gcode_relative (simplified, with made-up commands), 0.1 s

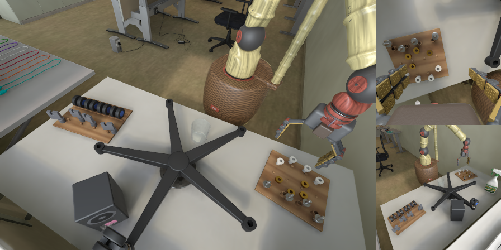R 364 438 202, 0 -2 -100, 0 -100 2, 132. Base. Camera 851 361 679, -48 -41 -78, -70 71 6

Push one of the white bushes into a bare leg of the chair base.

G91 G1 X-4.2 Y23.9 Z0.1
